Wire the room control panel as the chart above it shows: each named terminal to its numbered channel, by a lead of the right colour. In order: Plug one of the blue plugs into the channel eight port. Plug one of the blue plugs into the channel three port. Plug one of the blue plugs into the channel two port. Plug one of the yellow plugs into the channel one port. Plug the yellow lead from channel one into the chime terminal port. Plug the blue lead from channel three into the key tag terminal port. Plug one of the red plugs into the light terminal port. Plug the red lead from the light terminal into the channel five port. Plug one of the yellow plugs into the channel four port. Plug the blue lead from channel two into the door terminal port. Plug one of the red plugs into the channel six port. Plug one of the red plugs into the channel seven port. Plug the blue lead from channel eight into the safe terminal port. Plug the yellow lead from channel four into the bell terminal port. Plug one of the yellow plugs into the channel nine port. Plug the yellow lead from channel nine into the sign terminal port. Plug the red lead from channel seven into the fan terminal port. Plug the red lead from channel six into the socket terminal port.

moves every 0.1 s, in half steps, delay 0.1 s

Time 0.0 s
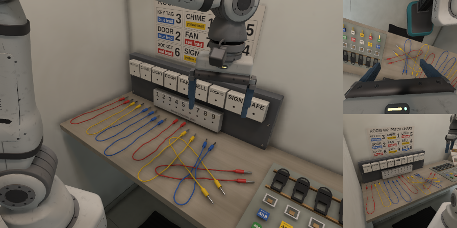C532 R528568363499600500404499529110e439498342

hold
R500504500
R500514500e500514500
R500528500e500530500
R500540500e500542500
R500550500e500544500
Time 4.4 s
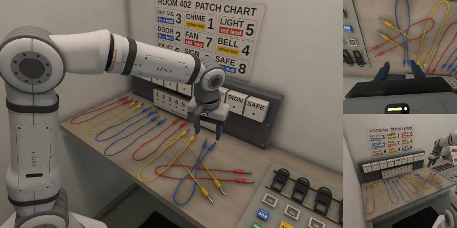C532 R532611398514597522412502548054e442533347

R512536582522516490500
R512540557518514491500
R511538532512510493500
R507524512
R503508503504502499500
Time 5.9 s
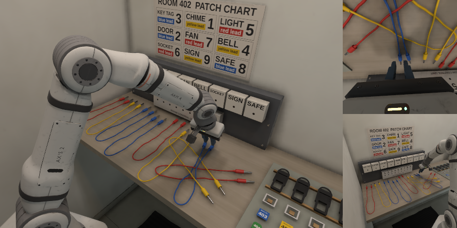C532 R541641422524590535418500557020e457540359

R513552520
R508526509500500500500
hold
hold
hold
R500498500500500500480
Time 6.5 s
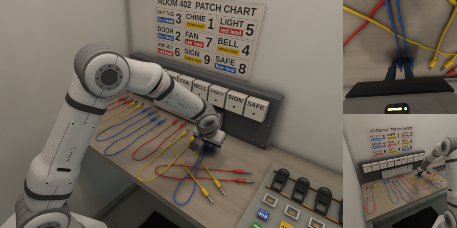C532 R544650425524590536418500557020e465545364

hold
hold
hold
hold
hold
R496490498
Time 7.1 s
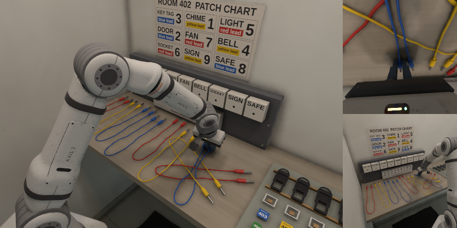C532 R544650425524590536418500557013e465544364

R489472493
R478456502
R466452522500504500500
R456460551500506500500
R448470575501506502500
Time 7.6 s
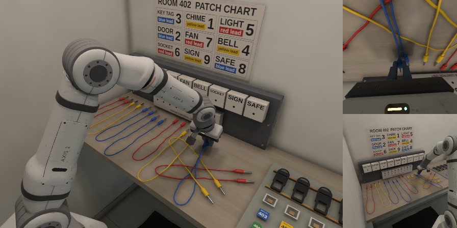C532 R540642426524590536418500557013e459542362

R451480586501506502500
R464486583500506500500
R486492568
R507500553
R516504533
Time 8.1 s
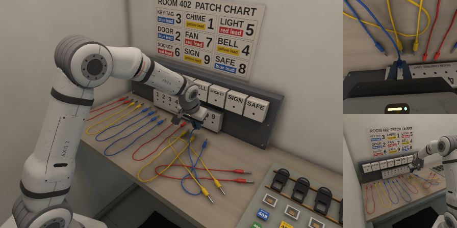C532 R530637446526590534421500562013e455542369

R510502515
hold
hold
hold
hold
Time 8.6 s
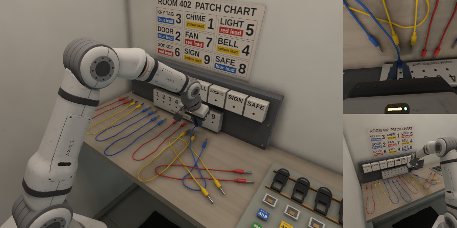C532 R532638450526590534421500561013e457544372

hold
hold
hold
hold
hold
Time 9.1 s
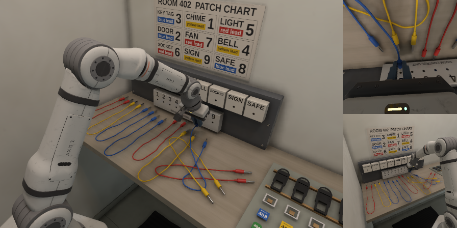C532 R532638450526590534421500561013e457544372

R503500500502502499500
R505500503
R505500503
R505500503
R505500506
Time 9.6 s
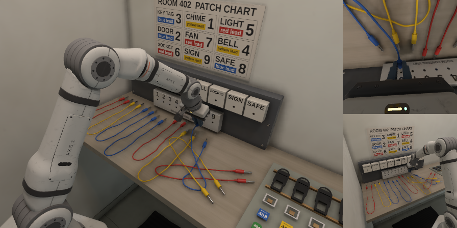C532 R533638450527590534422500562013e458544372

R506500508
R508502509
R508500509
R510500510
R509500511
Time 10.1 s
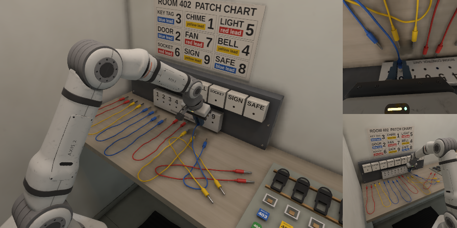C532 R535638452527590535421499562013e459545374

R509500511
R509502511
R510502512
R510500512
R513500516
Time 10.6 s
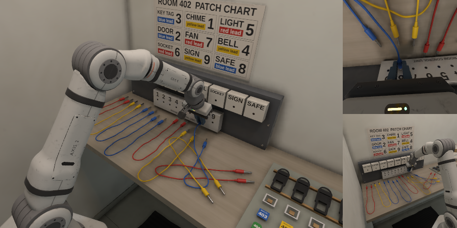C532 R536638454526590534422500562013e461547376

R514502517
R515502519
R518502519
R519502521
R517502517
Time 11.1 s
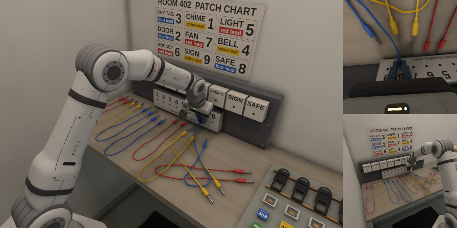C532 R537638456526591533422499562013e462548377

R512502511
R505502503
R503502500
R500502497
hold
